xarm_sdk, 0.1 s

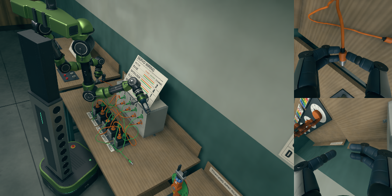R 222 -699 365, 2 -62 -78, 68 58 -45, 29, tips 0 -24 129, 12 23 131, -12 23 130. L 531 77 125, 33 -6 -94, -94 -10 -32, 10, tips 0 14 127, 12 -14 129, -12 -13 130. Base. Camera -805 -1293 1359, 69 42 -59, 59 -80 11
right.set_servo_cartesian([221.9, -698.6, 365.0, -150.1, 25.4, 144.7])
right.set_gripper_position(197)
right.move_thumb(0.0, -23.5, 129.0)
right.move_index(11.5, 22.6, 130.7)
right.move_middle(-11.5, 23.0, 130.5)
left.set_servo_cartesian([530.6, 77.5, 124.8, -161.2, -5.0, -85.5])
left.set_gripper_position(70)
left.move_thumb(0.0, 13.9, 126.9)
left.move_index(11.5, -13.8, 129.4)
left.move_middle(-11.5, -13.5, 129.8)
base.move(0.0, 0.0, 0.0)

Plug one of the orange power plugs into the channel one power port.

right.set_servo_cartesian([222.0, -698.4, 365.0, -150.1, 25.4, 144.7])
right.set_gripper_position(195)
right.move_thumb(0.0, -23.3, 128.4)
right.move_index(11.5, 22.5, 129.9)
right.move_middle(-11.5, 23.1, 130.4)
left.set_servo_cartesian([547.4, 36.9, 151.5, -155.3, -5.3, -104.0])
left.set_gripper_position(3)
left.move_thumb(0.0, 2.8, 120.9)
left.move_index(11.5, -2.8, 123.4)
left.move_middle(-11.5, -2.5, 123.8)
base.move(-0.1, 0.1, 0.0)
